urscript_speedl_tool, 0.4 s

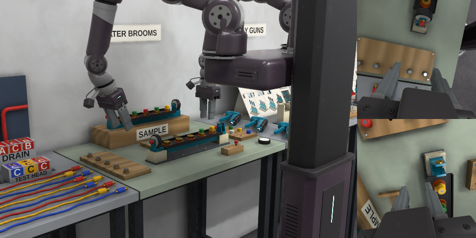R 119 387 1718, -1 100 0, 68 0 -73, 32. L -184 339 1367, 30 93 23, 69 -5 -72, 60. Base. Camera 1298, 0 23 97, 100 0 0

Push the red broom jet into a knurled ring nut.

speedl(in_tool([0.199, -0.116, 0.042, 0.01, 0.01, 0.00]), a=5) # right
rq_move(167) # right
speedl(in_tool([0.000, 0.001, 0.000, 0.00, 0.00, 0.00]), a=5) # left
rq_move(93) # left
set_base([0.000, 0.000, 0.000])
